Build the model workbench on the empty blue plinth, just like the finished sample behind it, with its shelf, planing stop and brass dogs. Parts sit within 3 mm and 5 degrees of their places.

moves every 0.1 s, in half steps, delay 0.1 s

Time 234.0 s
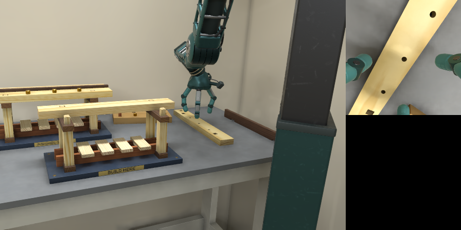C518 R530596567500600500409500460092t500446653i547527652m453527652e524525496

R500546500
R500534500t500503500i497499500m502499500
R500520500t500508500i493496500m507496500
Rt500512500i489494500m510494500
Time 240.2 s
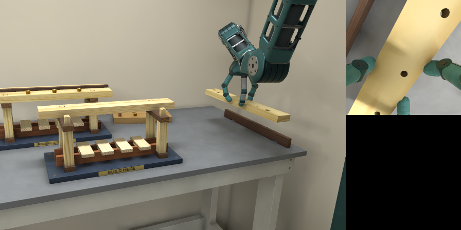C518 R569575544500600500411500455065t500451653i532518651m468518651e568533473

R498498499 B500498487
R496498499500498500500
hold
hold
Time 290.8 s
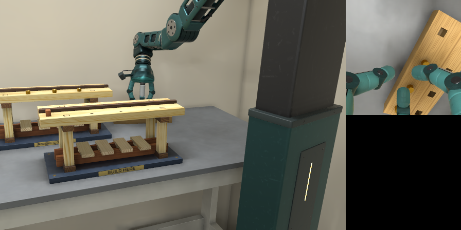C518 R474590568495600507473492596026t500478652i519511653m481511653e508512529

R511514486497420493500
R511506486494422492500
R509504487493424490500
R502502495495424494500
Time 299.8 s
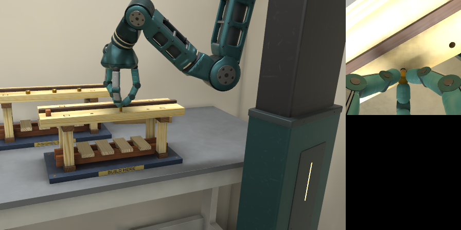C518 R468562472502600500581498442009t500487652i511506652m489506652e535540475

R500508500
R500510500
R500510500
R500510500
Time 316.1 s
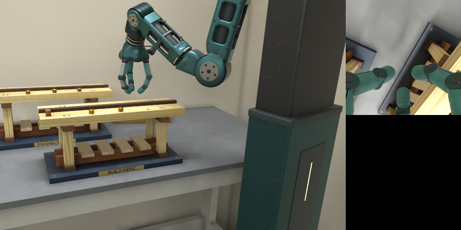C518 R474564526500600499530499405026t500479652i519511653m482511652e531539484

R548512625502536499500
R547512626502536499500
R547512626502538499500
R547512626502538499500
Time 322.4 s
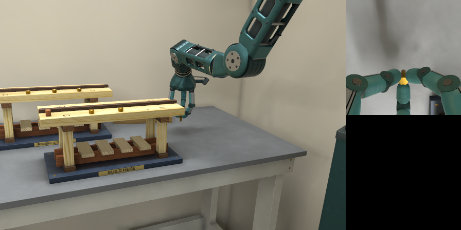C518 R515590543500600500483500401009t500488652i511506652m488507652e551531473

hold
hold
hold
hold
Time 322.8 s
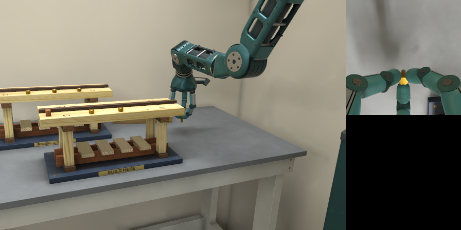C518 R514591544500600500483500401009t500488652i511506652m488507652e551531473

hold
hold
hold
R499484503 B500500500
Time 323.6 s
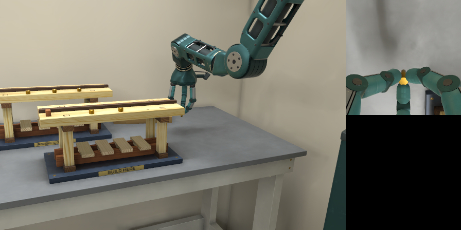C518 R514580543500600500483500401009t500488652i511506652m488507652e551531474

R482396464500490500500
R468414435497480499500
R458436409497474499500
R452460390499470498500i488493493
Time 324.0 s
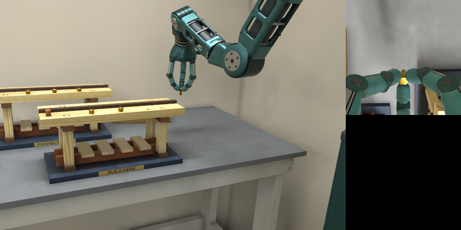C518 R509560534500600500493500400009t500488652i511506652m489507652e548531470

R449476382500468500500
R448488380497466499500
R449492380497466499500
R448494380498468501500
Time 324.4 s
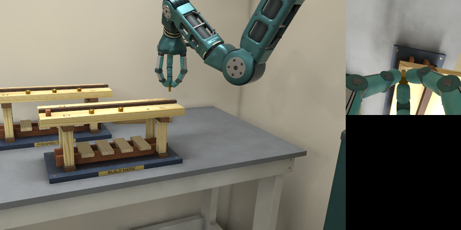C518 R499555509500600501516501401009t500488652i511506652m489507652e548534459

R450494384498468501500
R453494395498470501500
R462496414498476501500
R475510443498484501500
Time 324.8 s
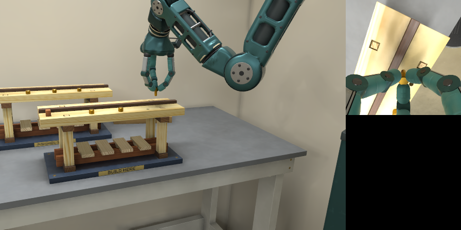C518 R489554487500600501537501407009t500488652i511506652m489507652e546535452

R486524469
R494530487497496499500
R499524496
R500514500
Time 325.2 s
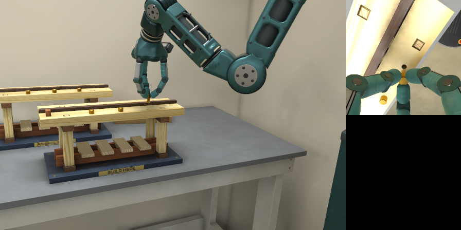C518 R486558481500600500542500409009t500488652i511506652m489507652e548535450

R501506502501500502500
hold
hold
R500500500
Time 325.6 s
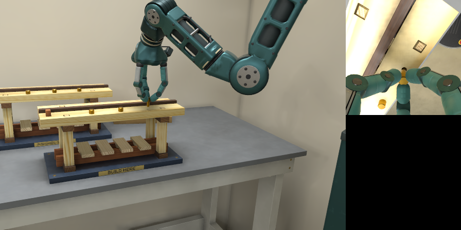C518 R486560481500600500542500409009t500488652i511506652m489507652e549536450

R499504498
R499508496
R501508497
R502506499
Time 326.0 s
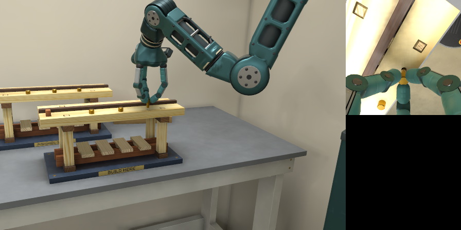C518 R486561480500600500542500409009t500488652i511506652m489507652e549536449

R500504500500502500500
hold
R498504501
R500506500
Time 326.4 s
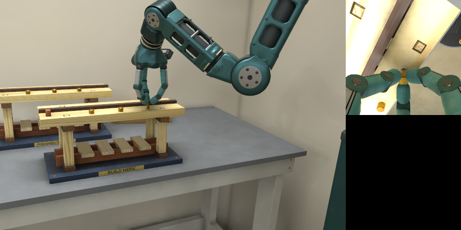C518 R486562480500600500541500409009t500488652i511506652m489507652e549536449

R500508500
R500508500
R500510500
R500512500
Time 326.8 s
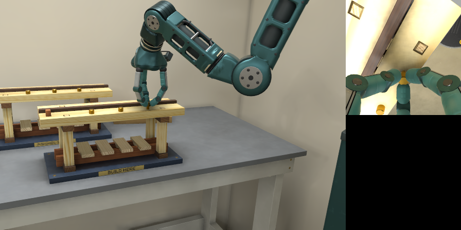C518 R486564480500600500541500409009t500488652i511506652m489507652e550536449

R500510500
R500508500
hold
hold
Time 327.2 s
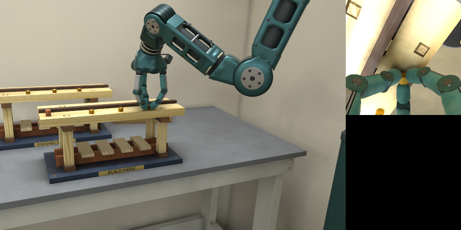C518 R486565480500600500541500409009t500488652i511506652m489507652e551537449

hold
Rt500505498i494496497m507496497
Rt500501500i499500500m501500500
Rt500499500i501500500m499500500
Rt500499500i501501500m499501500
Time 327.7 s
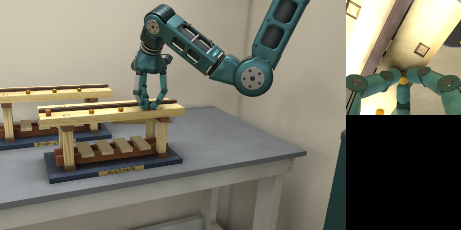C518 R486565480500600500541500409011t500486653i512507653m487507653e551537449

Rt500498499i502501499m498501499
Rt500498499i502501499m498501499
Rt500497500i503502500m498501500
hold
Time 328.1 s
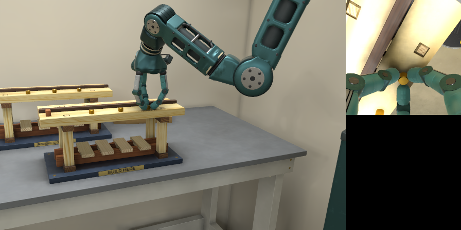C518 R486565480500600500541500409016t500484652i514508652m486508652e551537449

hold
R500498500t500499500
Rt500499500
R500496500
R500496500
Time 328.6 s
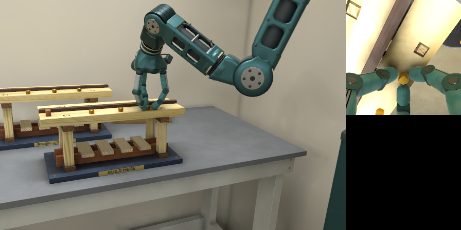C518 R486565480500600500541500409019t500482652i515509652m485509652e551536449

hold
hold
hold
R500480500
R500456500t500497500i503501500m497502500
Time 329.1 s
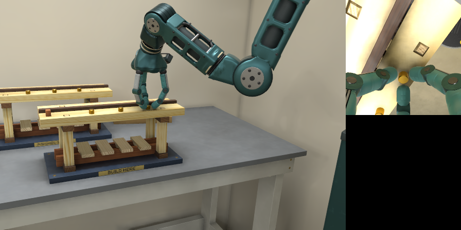C518 R486564480500600500541500409019t500482652i515509652m485509652e550536449

R500428500t500492500i507504500m492504500
R500416500t500487500i512507500m488507500
R500426500t500483500i515509500m485509500
R500448500t500486500i513507500m487507500
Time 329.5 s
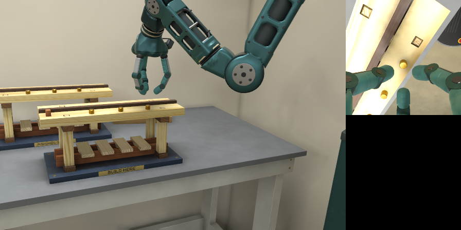C518 R486549480499600500541501409038t500472653i523513652m477513652e542533451

R500472500
hold
hold
hold
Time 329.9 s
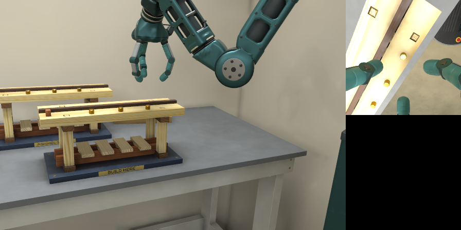C518 R486544480500600500541500409061t500461653i534519652m466519652e540532452

hold
hold
hold
hold
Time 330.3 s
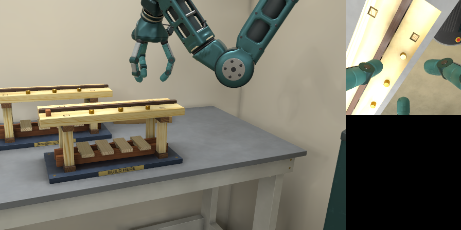C518 R486545480500600500541500409061t500461653i534519652m466520652e540532452

hold
hold
hold
hold
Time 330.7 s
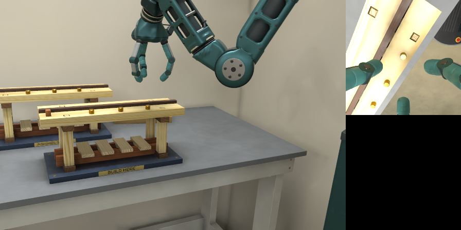C518 R486545480500600500541500409061t500461653i534519652m466520652e540532452

done
